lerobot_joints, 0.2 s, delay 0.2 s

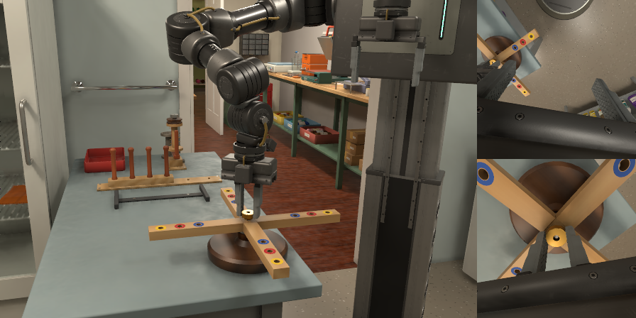R joints 75 32 -103 100 -71 -16 148, 469 -228 927, 0 0 -100, -16 99 0, 27. L joints 128 -3 -102 128 -56 22 -137, 318 0 1215, 0 0 -100, 0 100 0, 110. Torso joints 895. Base. Camera 1265 197 1300, -84 -48 -27, -50 87 1
{"right_j1.pos": 75.5, "right_j2.pos": 32.2, "right_j3.pos": -103.1, "right_j4.pos": 100.5, "right_j5.pos": -71.5, "right_j6.pos": -15.7, "right_j7.pos": 147.9, "right_grip.pos": 24, "left_j1.pos": 127.9, "left_j2.pos": -2.8, "left_j3.pos": -101.8, "left_j4.pos": 127.7, "left_j5.pos": -55.6, "left_j6.pos": 21.6, "left_j7.pos": -136.7, "left_grip.pos": 100, "t1.pos": 894.7, "forward.pos": 0.0, "left.pos": 0.0, "turn_left.pos": 0.0}

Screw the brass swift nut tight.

{"right_j1.pos": 75.0, "right_j2.pos": 32.3, "right_j3.pos": -102.4, "right_j4.pos": 100.6, "right_j5.pos": -71.9, "right_j6.pos": -16.1, "right_j7.pos": 162.9, "right_grip.pos": 0, "left_j1.pos": 127.9, "left_j2.pos": -2.8, "left_j3.pos": -101.8, "left_j4.pos": 127.8, "left_j5.pos": -55.6, "left_j6.pos": 21.5, "left_j7.pos": -136.6, "left_grip.pos": 100, "t1.pos": 895.0, "forward.pos": 0.0, "left.pos": 0.0, "turn_left.pos": 0.0}
